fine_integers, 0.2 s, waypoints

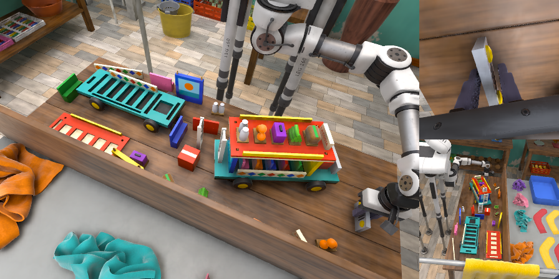R 625 442 32, 0 0 -100, 1 -100 0, 27. Base. Camera 994 21 721, -55 -13 -82, -32 94 6
62471,44204,3221,-31382,-163,68,2709,0,0,0

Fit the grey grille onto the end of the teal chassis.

62471,44207,3235,-31371,-164,51,9,2,3,1
